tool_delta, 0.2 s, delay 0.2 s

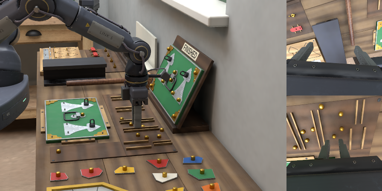R -16 541 1330, 0 100 0, 20 0 -98, 23. L -208 362 1903, 0 100 0, -13 0 -99, 110. Base. Camera 590, 0 32 95, 100 -1 0

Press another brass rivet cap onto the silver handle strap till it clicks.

R500500518 L500500500 B500500500
